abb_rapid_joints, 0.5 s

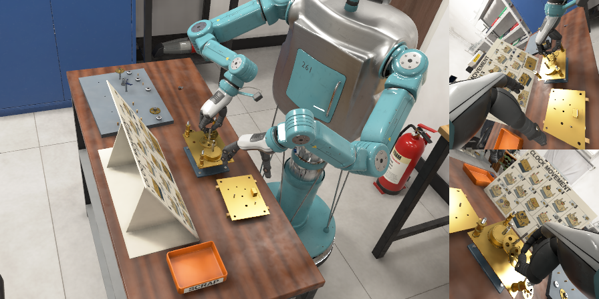R joints 62 34 -71 121 25 -95 78, 477 -112 946, 6 1 -100, 99 -9 6, 0, tips 18 36 107, 19 53 109, 7 45 63. L joints 61 18 -27 84 62 -94 -29, 559 122 1032, 0 0 -100, -42 91 0, 96, tips 15 12 123, 21 -106 124, 4 -106 125. Torso joints 328. Base. Camera 1267 646 1892, -55 -48 -68, -73 67 12
T_ROB_R: MoveAbsJ [61.9,33.6,-70.7,120.8,24.5,-95.4,78.2], vmax, fine, tool0;
T_ROB_R: g_MoveTo 0.0;
T_ROB_R: Set_thumb [17.6,35.7,106.6];
T_ROB_R: Set_index [19.1,52.7,108.6];
T_ROB_R: Set_middle [6.6,44.9,63.0];
T_ROB_L: MoveAbsJ [61.1,18.5,-27.1,84.2,61.9,-94.1,-28.7], vmax, fine, tool0;
T_ROB_L: g_MoveTo 96.0;
T_ROB_L: Set_thumb [15.2,12.0,123.1];
T_ROB_L: Set_index [21.2,-105.7,124.2];
T_ROB_L: Set_middle [4.1,-106.2,125.3];
Set_torso [328.4];
Set_base [0.0,0.0,0.0];

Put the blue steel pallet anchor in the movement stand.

T_ROB_R: g_MoveTo 7.6;
T_ROB_R: Set_thumb [17.6,30.0,106.5];
T_ROB_R: Set_index [18.1,63.0,107.6];
T_ROB_R: Set_middle [6.6,42.7,70.4];
Set_base [-0.1,-0.1,0.0];
